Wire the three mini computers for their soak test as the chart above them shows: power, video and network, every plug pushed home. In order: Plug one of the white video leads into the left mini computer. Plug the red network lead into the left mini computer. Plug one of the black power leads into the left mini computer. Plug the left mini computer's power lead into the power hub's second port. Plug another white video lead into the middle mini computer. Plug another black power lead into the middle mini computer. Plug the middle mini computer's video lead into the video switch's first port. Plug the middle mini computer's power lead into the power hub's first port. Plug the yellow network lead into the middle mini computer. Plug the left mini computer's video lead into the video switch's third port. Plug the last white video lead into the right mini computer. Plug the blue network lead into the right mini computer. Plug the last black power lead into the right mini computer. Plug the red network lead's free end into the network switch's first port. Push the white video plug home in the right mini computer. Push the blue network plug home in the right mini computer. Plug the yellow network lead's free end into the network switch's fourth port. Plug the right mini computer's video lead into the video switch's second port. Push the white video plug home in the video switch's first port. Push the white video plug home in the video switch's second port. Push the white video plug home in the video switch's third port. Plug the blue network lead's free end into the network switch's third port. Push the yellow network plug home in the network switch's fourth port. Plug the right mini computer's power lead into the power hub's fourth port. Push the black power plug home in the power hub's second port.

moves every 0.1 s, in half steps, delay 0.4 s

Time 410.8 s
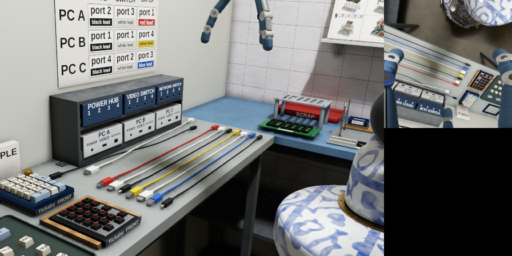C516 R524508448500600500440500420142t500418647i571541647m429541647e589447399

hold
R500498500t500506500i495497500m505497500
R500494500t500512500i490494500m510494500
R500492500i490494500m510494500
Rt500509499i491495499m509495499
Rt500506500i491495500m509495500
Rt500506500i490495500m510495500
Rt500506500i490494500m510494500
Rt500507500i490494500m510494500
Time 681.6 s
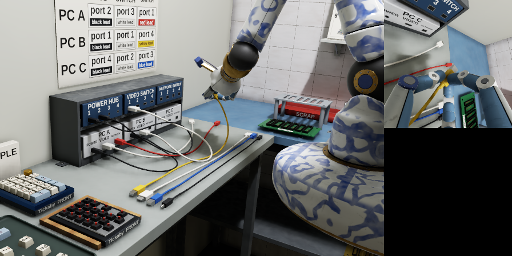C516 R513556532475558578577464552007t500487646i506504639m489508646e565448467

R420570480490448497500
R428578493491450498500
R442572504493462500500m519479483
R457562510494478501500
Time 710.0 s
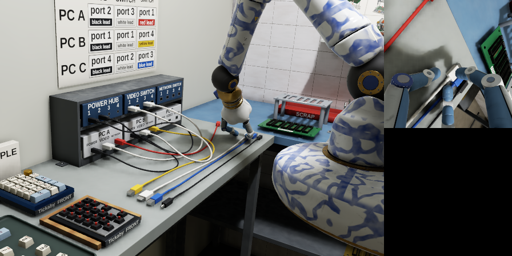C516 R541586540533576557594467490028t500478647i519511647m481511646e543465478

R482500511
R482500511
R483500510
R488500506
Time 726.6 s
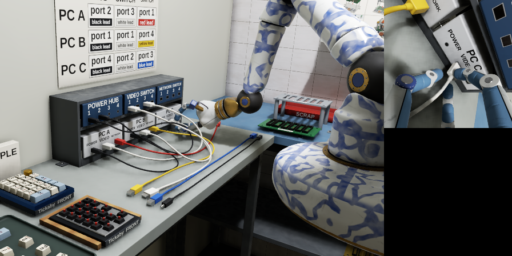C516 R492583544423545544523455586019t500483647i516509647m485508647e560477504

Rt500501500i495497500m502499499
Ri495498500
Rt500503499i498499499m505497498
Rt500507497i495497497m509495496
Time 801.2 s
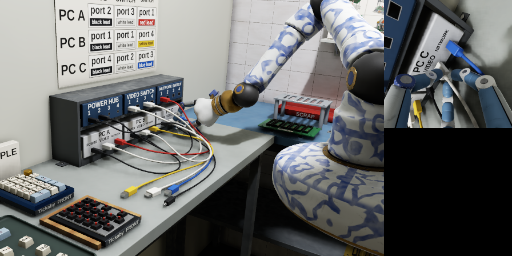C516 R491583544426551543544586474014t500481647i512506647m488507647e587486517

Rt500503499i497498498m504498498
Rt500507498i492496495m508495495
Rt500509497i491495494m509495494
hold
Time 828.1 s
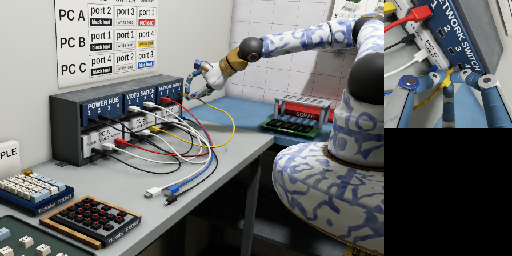C516 R499561555432565536514464592010t500487646i510506642m488508646e619503518

R496498505t499515492
R498500503500500497500
hold
hold
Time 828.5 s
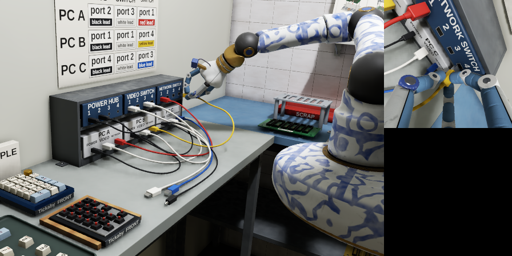C516 R498561556437570534513466593009t500487646i510505641m488508646e615498518

hold
hold
hold
R502500501
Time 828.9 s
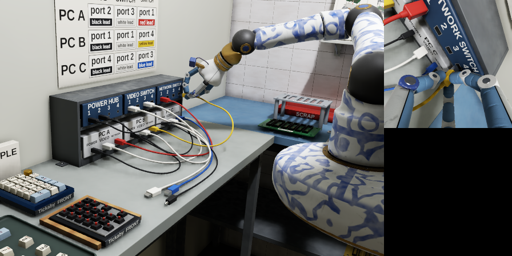C516 R498561556439572534512466593009t500487646i509505641m488508646e613497519

Rt499515492i499500500m515481487
hold
Rt499516492
hold
R500500500502500501500t499516492
R500500500505500506500t499516492
R498502499508498509500t499516492
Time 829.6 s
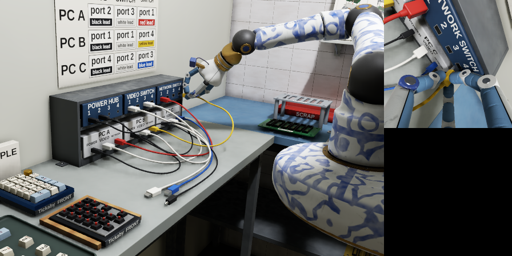C516 R498561557439572534512466593009t500487646i509505642m488508646e613497518

R498502499507498508500t499516492
R498502499504498505500t499516491
R496500502t499516491
R495498504t499516491
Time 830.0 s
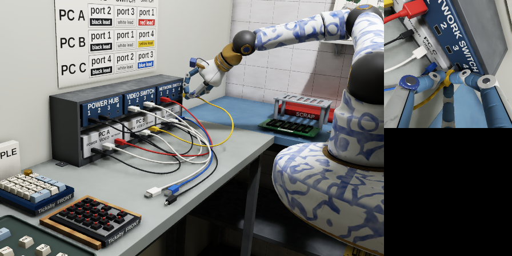C516 R498561557437569535512464593009t500487646i509506642m488508646e615498519

R492498504t499516491
R492500504t499516491
R488500509t499517490i497498498m518480485
R487500508t499519489i495497497m520479483
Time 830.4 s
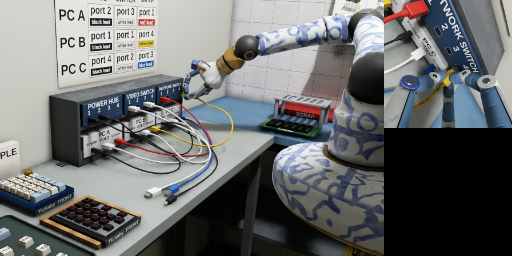C516 R497561557435567536512462592009t500487646i509506642m488508646e615500519

R490500507t499521487i493496495m522478480
Rt498520488i494496496m522479481
Rt498520488i494497497m521479482
Rt498520488i495497498
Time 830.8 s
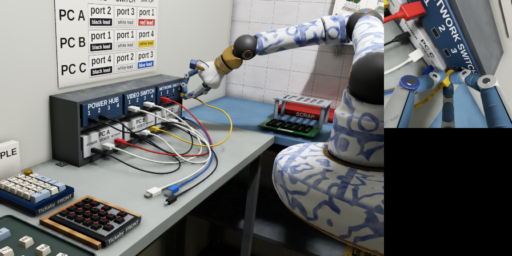C516 R496561558435567536512463592009t500487646i509505641m488507646e614500519

R492500504t498520488
R488500506t498520488i496498498
R487500508t498520488
R487498508t498520488i497498499
R486498509t498521488
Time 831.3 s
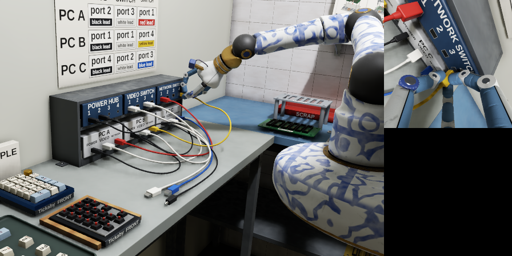C516 R496561558435567536512463592008t500487646i508504640m488507646e614500519

Rt498521488
R490502507t498521488i498499499
Rt498521488
Rt498521488i499499500m521480482
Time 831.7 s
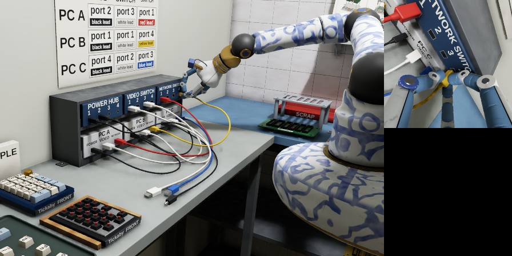C516 R495560558435567536512463592008t500486646i507504640m487506646e612499520

Rt498521488
Rt498521488
R494502505t499513494m514489491
R499502502t500502499i499500500m502498499
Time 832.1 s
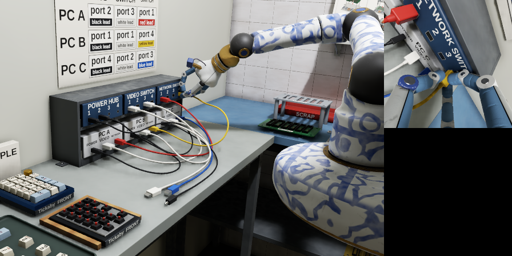C516 R494560559435567536512463592008t500486646i507504640m487506646e612500520

R502502501t500499500i501500500m499500500
R503502500t500498500i501501500m499500500
R504502498t500498500i502501500m498500500
R508500496t500498499i503502500
R510498493i502501500m498500499
R513496492i501500500
R513494492t500499500i499499500m499501500
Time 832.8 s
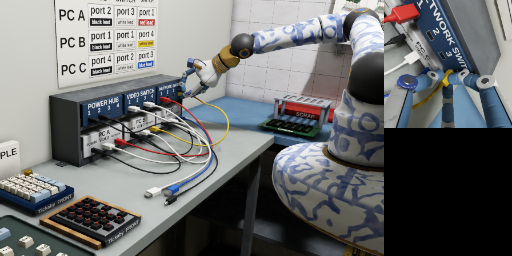C516 R494560558435567536512462592011t500484647i508504640m486508646e613500520

Rt500498501i502502503m498502501
Ri505503505
Rt500498501i506504505
Ri505503503
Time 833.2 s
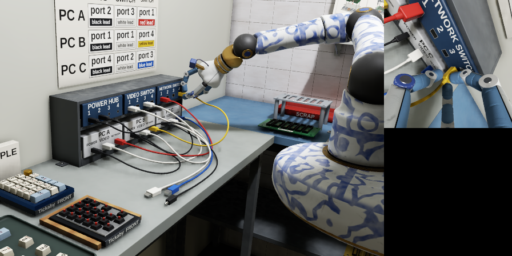C516 R496560557435567536512462592015t500482646i510505640m485508646e615499519

R506496489500496500500t500498500i505503502m498502500
R520490467501488498500t500498500
R529482439500478497500
R523482412498466496500e538476476
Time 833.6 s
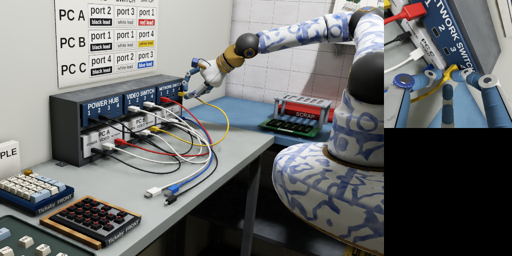C516 R497560557435567536512462592021t500480647i514508645m483509646e616498518

R511484393498460496500e533488483
R500488384498458496500
R493490380497460498500
R488494380497464498500e500502500
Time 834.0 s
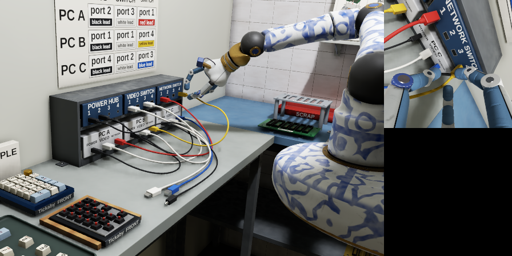C516 R501558550433567531505462592027t500478647i518510646m481511646e620495515

R485498381498466496500e492504507
R482500381500466497500e480502510
R480502380500468497500e470498513
R480504380500468497500
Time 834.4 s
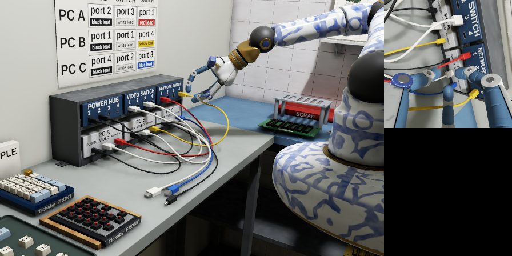C516 R501555523428569509475463590027t500478647i518511647m481511646e625492512

R479508382498468496500
R479510382498468496500e438500519
R476514382500466497500
R477518385500466497500
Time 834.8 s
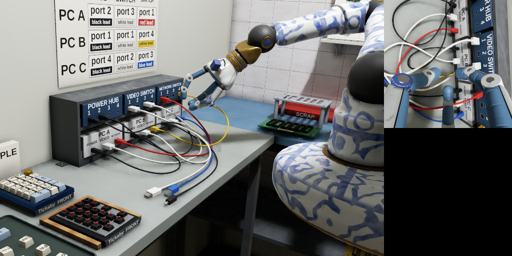C516 R498555502429571495457463583027t500478647i518511647m481511646e621492514

R476524386500464497500e410510517
R476532389500462497500e402522516
R477542395500458497500e398534516
R480556407502454497500e399552514
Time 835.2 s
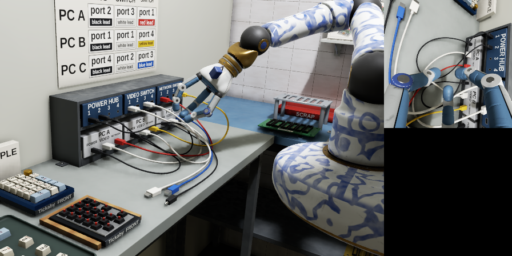C516 R493558473435572477437465569027t500478647i518511647m481511646e604490518

R483562430502456497500
R490560460502462497500
R498546483501472498500
R500524493
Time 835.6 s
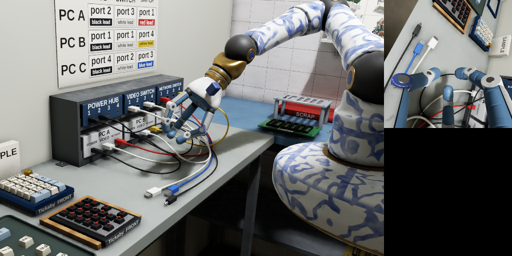C516 R488566450446574460419466548028t500478647i518511647m481511646e583497521

hold
hold
hold
R485506486
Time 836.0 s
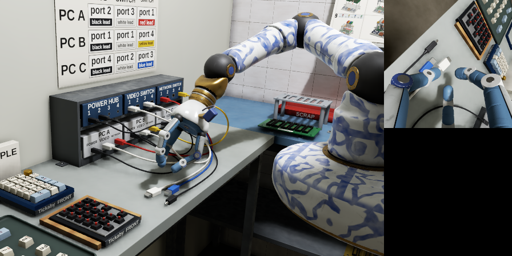C516 R487577442458575449409467526028t500478647i518511647m481511646e574507522

R473514470
R466518462e442506484
R468516463
R468516463
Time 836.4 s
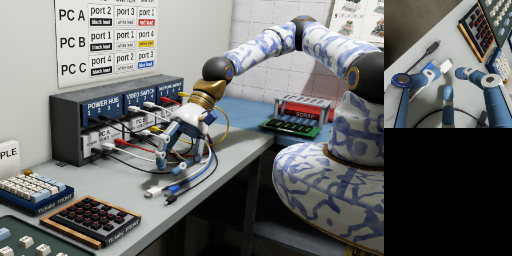C516 R487577442458575449409467526028t500478647i518511647m481511646e572507522

R468518463
R478518476
R492518491
R500516500
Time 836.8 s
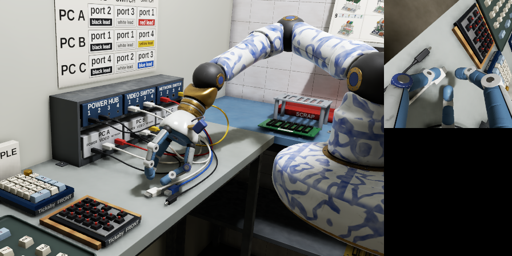C516 R480580435458575449409467526028t500478647i518511647m481511646e563508519

R499512502
R494504505
R490500510
R488500513
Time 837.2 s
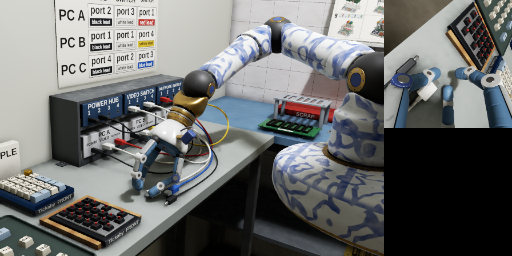C516 R476585430458575449409467526028t500478647i518511647m481511646e555509516

R486500512
R486500512
R487498510
hold
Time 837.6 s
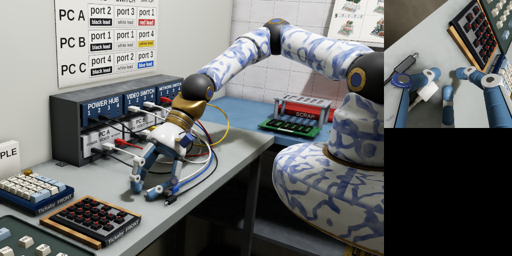C516 R474586431458575449409467526028t500478647i518511647m481511646e555510516

R496498502502500497500e497502500
R500494500514500488500e476474482
R500490500527500478500
R504488498536500472500
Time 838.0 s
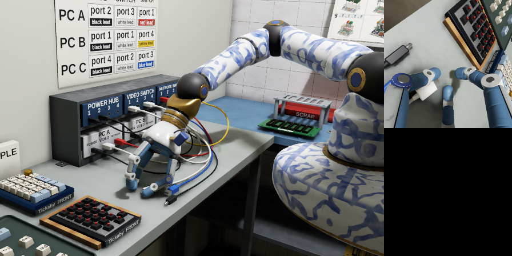C516 R472586434458575449409467526028t500478647i518511647m481511646e555511516

R507488500537500471500e444440445
R510490503537502471500e446450442
R511492506536502469500e446460439
R514496505536500469500e447466435
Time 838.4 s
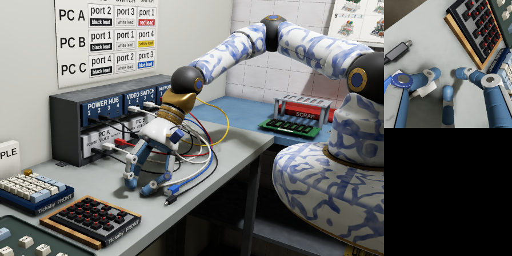C516 R472585434467585459406474522028t500478647i518511647m481511646e547502510

R515500506536500469500e447478435
R517502508537500471500e448486433
R517500508535500474500
R512500504523500482500
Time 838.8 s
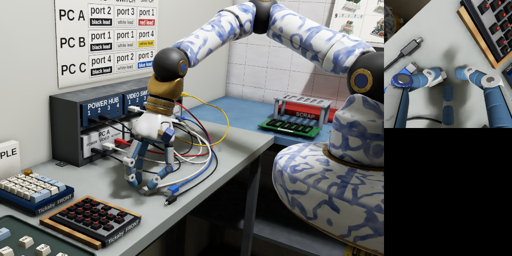C516 R475583435486598483402489518028t500478647i518511647m481511646e537494498

hold
hold
R499502502501510498500
R498504503500520500500
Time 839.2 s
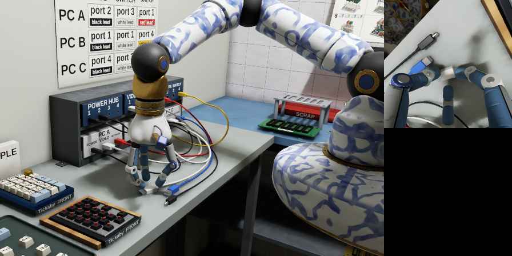C516 R479583437505600507402504517028t500478647i518511647m481511646e528491487

R498504503500524500500
R498502503500524500500
R499506502500516500500
R500512500
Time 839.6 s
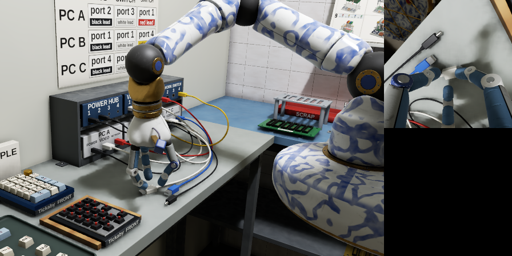C516 R479584437508599509403506522028t500478647i518511647m481511646e527491486

R501512498
R500512500
R502512501i502501501
R503512502t500503500i503501502m502498500
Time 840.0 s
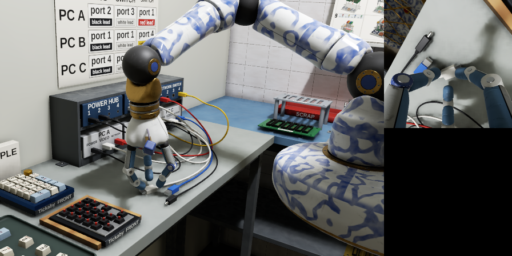C516 R478585438509599507407505535028t500478647i518511647m481511646e527491485

R503512502t500505500i504502502m504497500
Rt500505500
Rt500505500i505502503m504498500
Rt500501500i505503503m504498500
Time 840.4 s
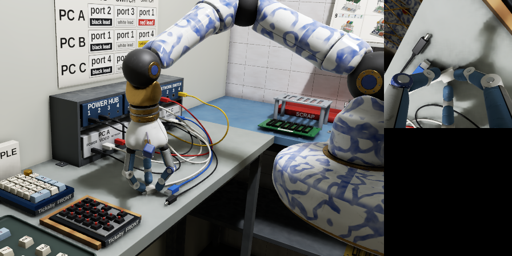C516 R478586438508599507407505535026t500478647i516510644m481511646e527492485

Rm504498500
Rt500503499i504501503m502499499
Rt500505498i502500502m503498498
Rm502498498
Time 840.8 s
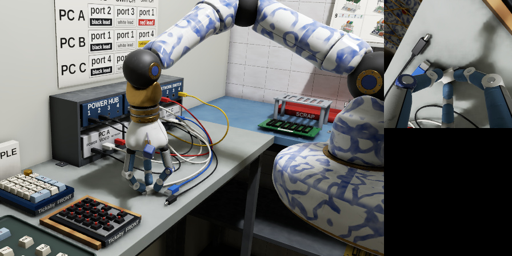C516 R478586438508599507407505535018t500483647i516510643m486508646e527492485

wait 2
R503508502t500502499i501500501m501499499
R503506502t500499500i500500501m500500501e499508504
R503500502i501500500m499501500
R502494504t500498500i502501500m498501500
R502492501t500497500i503501500m497501500
R500490500t500496500i503502501m496502500
Ri503502502m496502500
R500496500t500498500i502501502
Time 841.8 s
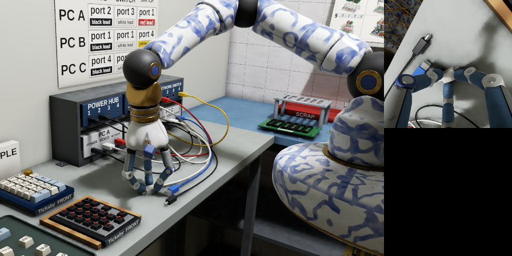C516 R478586438508599507407505535019t500483647i516510644m486508646e527492486

Ri501500502
Ri499499502
hold
R500500500500498500500
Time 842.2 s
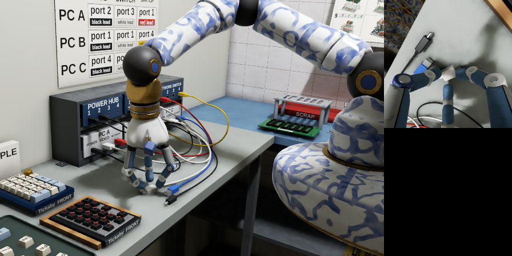C516 R478585438508599507407505535026t500479647i519512644m483510646e527491486

hold
R501506498500498500500
R501512498
R500512500
R500512500
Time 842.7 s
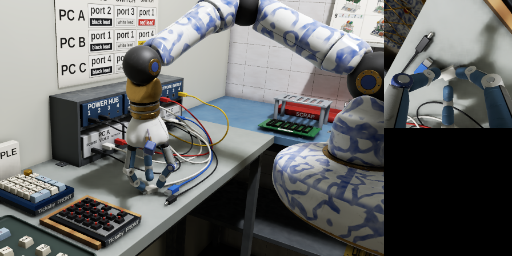C516 R478584438508599507406505534028t500478647i519511647m481511646e527491485

R502512501
R503512502t500503500m501499501
R502512504t500505500i502501501m503498500
Rt500505500m504498500
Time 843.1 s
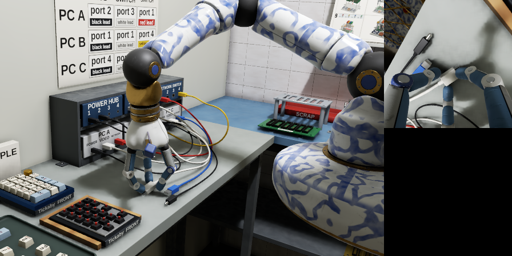C516 R478586438508599507406505534028t500478647i519511646m481511646e527492485

Rm505497500
R505510504t500503499i501501501m502499499
Rt500504498i499500501m503498498
Ri499499501
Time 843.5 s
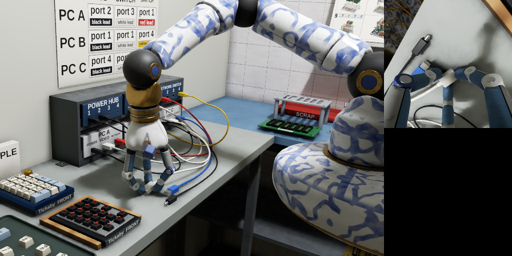C516 R478586437507599507406505534024t500481647i518510645m483510647e527492485

hold
Rt500502499
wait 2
R503502502490500510500
R503496502480500523500e543492553
R506494505474500531500i501499501
R505496504473500530500i499499500
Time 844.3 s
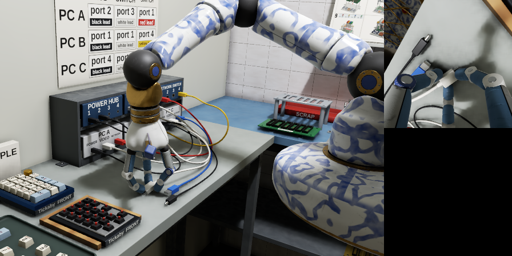C516 R478586437507600507406505534023t500482647i518511644m484510646e527492485

R505498504473500530500
R506498505472500531500m502497499e564508558
R506496505473500532500e565512557
R506498505473500532500e565522557
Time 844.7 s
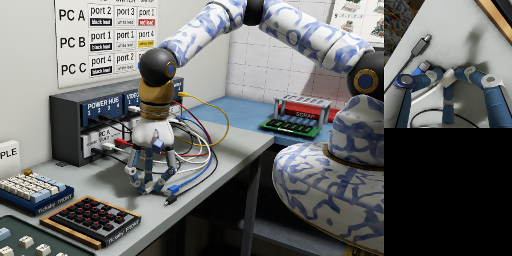C516 R478586438491599493406494534023t500482647i518510646m484511646e537490497

R508500503472500531500
R509500504472500531500
R508500506472498531500i501501500m502498499
R506502505472498531500
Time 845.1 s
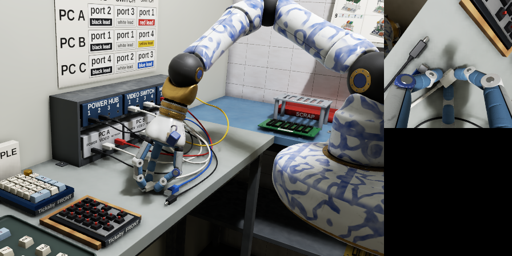C516 R478585438469592475409480536022t500482647i517510646m484510646e550492508

R505502504472500531500
R506502502472500534500
R506502502472500534500
R505502504474500531500
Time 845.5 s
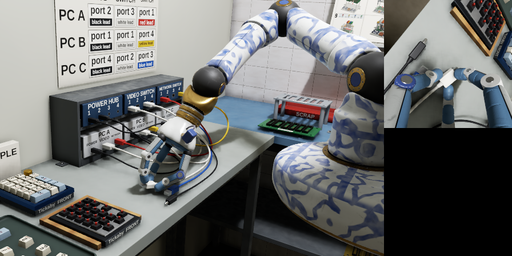C516 R479585438451576458415468541022t500482647i517510646m484510646e563504518

R503500502484500518500
R502500501494500508500
hold
hold
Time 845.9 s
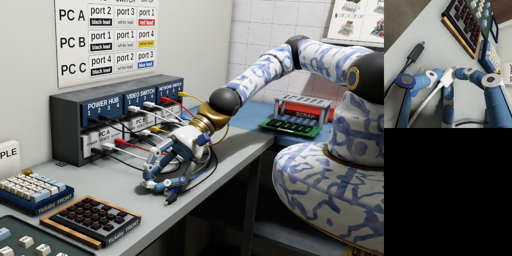C516 R480585439437556446422459547023t500482647i518510646m484511646e576523525

Rt500504498i498499499m503496498
R500498500t500507497i494496497m507493496
R500496500t500509496i491495496m510491494
R500494500
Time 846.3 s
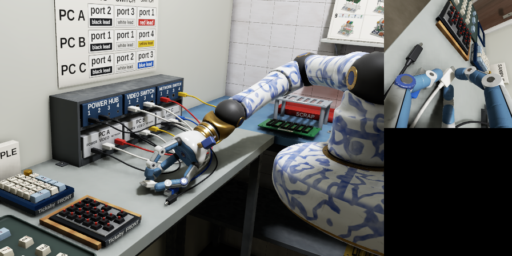C516 R480585439433547443426455550023t500482647i518510646m484511646e582532525

R500492500i495497498m510491495
R500492500m509490495
R500490500m508490495
R500490500
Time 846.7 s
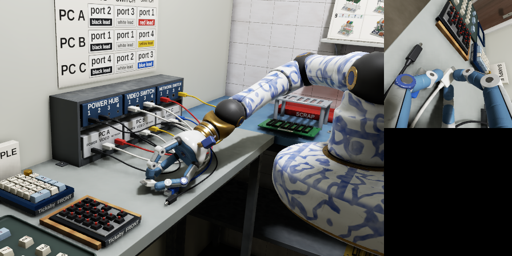C516 R480584439433547443426455550018t500483646i514508643m485510646e582532525

hold
R500498500
hold
Rt500509496m507489495
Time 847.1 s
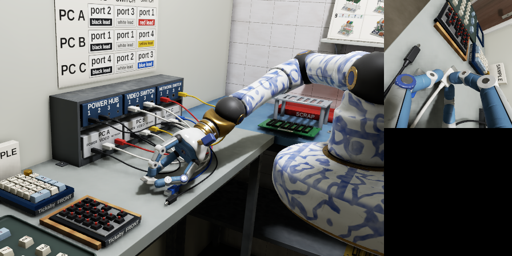C516 R480582439433547443426455550014t500483646i509505642m486511646e582530525

R500494500500502500500
R500468503501512496500e514514501
R500436510502524494500e523524500
R496414529503538492500e522512501
R490410553504546491500t501511496i498499499m509486494
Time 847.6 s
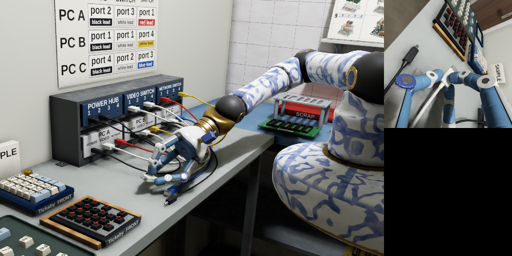C516 R480582439433547443426455550014t500483646i509505642m486511646e582530525

R488420576503550490500t501513494i495498497m511485492
R491436591503552490500t501515493i493496496m514483490
R497454603503552490500t501516491i492496495m516482487
R504470611501552488500t501518490i493496495m519481485
